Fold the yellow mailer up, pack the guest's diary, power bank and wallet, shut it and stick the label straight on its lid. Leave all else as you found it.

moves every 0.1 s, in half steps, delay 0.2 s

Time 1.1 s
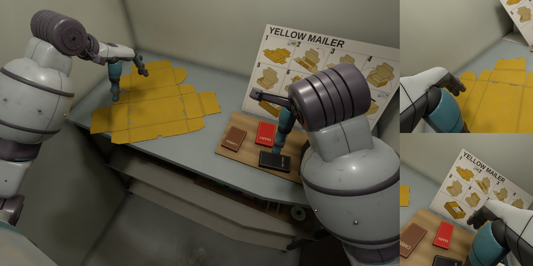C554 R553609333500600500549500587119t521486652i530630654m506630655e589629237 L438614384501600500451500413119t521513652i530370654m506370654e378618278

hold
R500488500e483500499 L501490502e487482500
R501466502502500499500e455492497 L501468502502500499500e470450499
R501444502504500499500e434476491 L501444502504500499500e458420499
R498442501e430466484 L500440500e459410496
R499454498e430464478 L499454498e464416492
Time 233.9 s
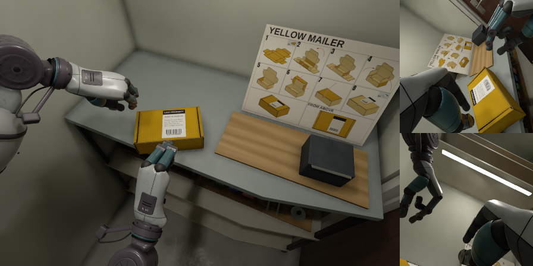C554 R477612317524530592517405527006t521539653i524576655m509555593e530637168 L446607348504592538402510485001t522457654i524426655m509446593e353611252

L535564430
L525576459
L516588485e507528454
L509590501e509524462
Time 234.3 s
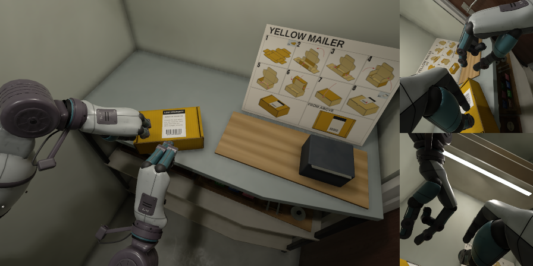C554 R477611316524530592517405527006t521539653i524576655m509555593e530637168 L454617331504592539402510485001t522457654i524426655m509446593e353619240

L507578510
L505548524
L502518535
L502502541
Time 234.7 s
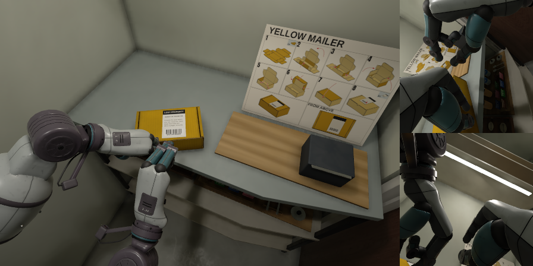C554 R477612316524530592517405527006t521539653i524576655m509555593e530637168 L457634329504592538402510485001t522457654i524426655m509446593e355624233

L501500544
L501500544t499500499
L500500542
L500500527i500499500
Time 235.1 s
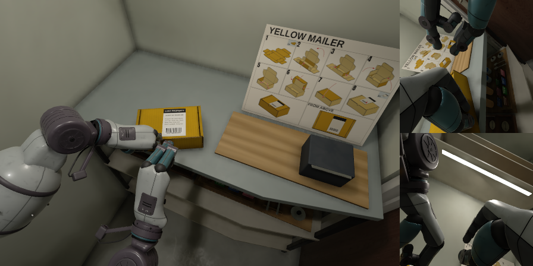C554 R477612316524530592517405527006t521539653i524576655m509555593e530637168 L457637338504592538402510485000t522457654i524427655m509446593e357622238

L500498508
L497488482
L495472464
L493444463e487500493
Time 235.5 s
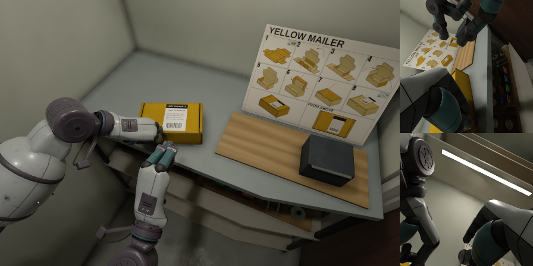C554 R477612317524530592517405527006t521539653i524576655m509555593e530637168 L458637342504592538402510485000t522457653i524427655m509446593e358621240

L492418473e493490513
L488402487e494480529
L483398499
L474398510
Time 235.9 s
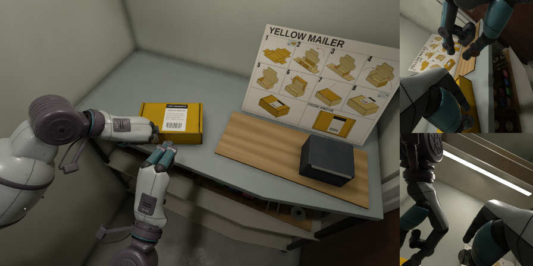C554 R477611316524530592517405527006t521539653i524576655m509555593e530637168 L456626336504592539402511485001t522457653i524426655m509446593e356620239

L469406514
L474438512
hold
L500500500
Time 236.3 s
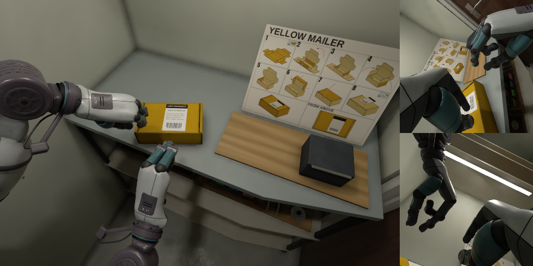C554 R477612317524530592517405527006t521539653i524576655m509555593e530637168 L451606337504592539402510485001t522457653i524426655m509446593e353614248

hold
hold
hold
Rt500498500i499503500 Lt500503500i500498500
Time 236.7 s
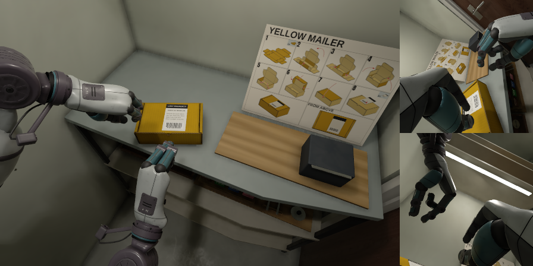C554 R477612317524530592517405527006t521539653i524576655m509555593e530637168 L450603337504592538402510485001t521457653i524426655m509446593e353612249

Rt500494500i499507500 Lt500506500i499494500
Rt500491500i498510500 Lt500510500i499491500
Rt500489500i498511500 Lt500511500i498489500
Rt500491500i499509500 Lt500512500i499489500
Li499491500
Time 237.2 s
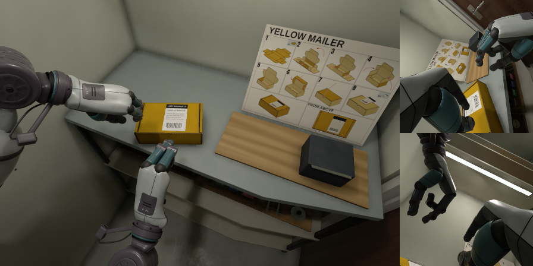C554 R477612317524530592517405527013t521534653i523582655m509555593e530637168 L450603337504592538402510485008t521462653i523421655m509446593e353612249

hold
hold
hold
hold
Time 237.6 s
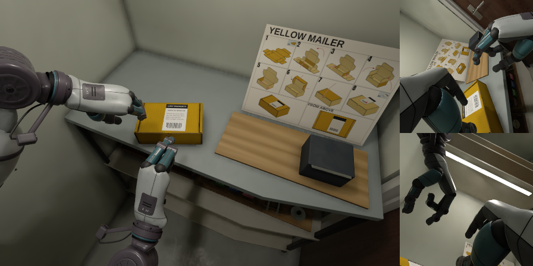C554 R477612317524530592517405527026t521526653i522591655m509555593e530637168 L450603337504592538402510485025t521474653i522410655m509446593e353612249

hold
hold
hold
hold
L501498502
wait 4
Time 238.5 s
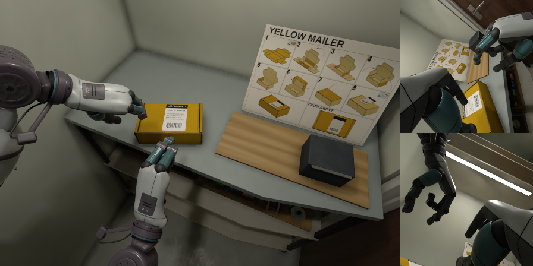C554 R477612317524530592517405527027t521526653i522591655m509555593e530637168 L450603338504592538402510485026t521474653i522409655m509446593e353612250

hold
hold
hold
hold
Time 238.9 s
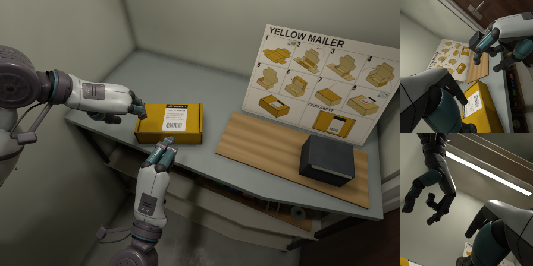C554 R477612316524530592517405527027t521526653i522591655m509555593e530637168 L450603338504592538402510485026t521474653i522409655m509446593e353612250

hold
hold
hold
hold
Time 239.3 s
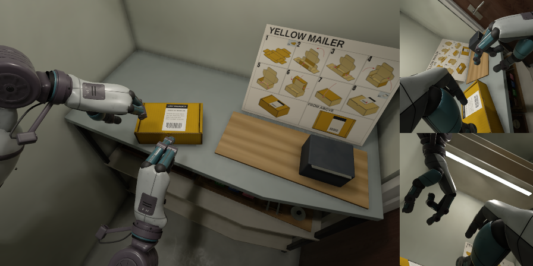C554 R477612317524530592517405527027t521526653i522591655m509555593e530637168 L450603338504592538402510485026t521474653i522409655m509446593e353612250

done
